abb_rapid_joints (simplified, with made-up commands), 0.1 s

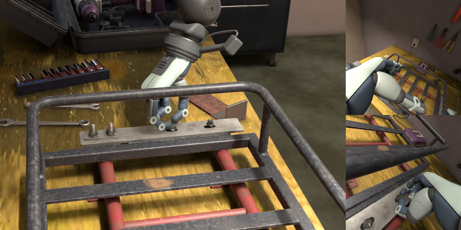R joints 134 6 5 99 -3 -3 5, 583 -155 978, -8 23 -97, 100 -3 -9, 0, tips 10 29 90, 16 47 93, 6 37 55, -8 35 49. L joints 158 49 66 103 57 -16 31, 517 160 1351, 33 -78 -53, -86 -48 17, 81, tips 13 10 103, 18 -89 104, 3 -89 105, -11 -90 102. Torso joints 756. Camera 1046 505 1470, -50 -71 -50, -83 56 2
T_ROB_R: MoveAbsJ [134.5,5.5,5.3,98.7,-3.4,-3.3,5.4], v10, fine, tool0;
T_ROB_R: g_MoveTo 0.3;
T_ROB_R: Set_thumb [10.1,29.3,89.8];
T_ROB_R: Set_index [15.9,47.1,92.5];
T_ROB_R: Set_middle [5.5,37.3,55.1];
T_ROB_R: Set_ring [-8.2,35.0,49.1];
T_ROB_L: MoveAbsJ [157.8,48.8,65.8,102.7,56.8,-15.6,30.5], v10, fine, tool0;
T_ROB_L: g_MoveTo 80.6;
T_ROB_L: Set_thumb [12.6,10.3,103.3];
T_ROB_L: Set_index [17.8,-89.0,104.3];
T_ROB_L: Set_middle [3.3,-89.5,105.3];
T_ROB_L: Set_ring [-10.6,-90.1,102.1];
Set_torso [756.2];

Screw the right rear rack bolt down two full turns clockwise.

T_ROB_R: MoveAbsJ [135.4,2.9,7.3,100.9,3.6,-0.6,16.4], v150, fine, tool0;
T_ROB_R: g_MoveTo 0.0;
T_ROB_R: Set_thumb [18.1,49.2,76.8];
T_ROB_R: Set_index [20.3,27.0,75.5];
T_ROB_R: Set_middle [5.5,37.3,54.1];
T_ROB_R: Set_ring [-8.2,36.0,48.1];
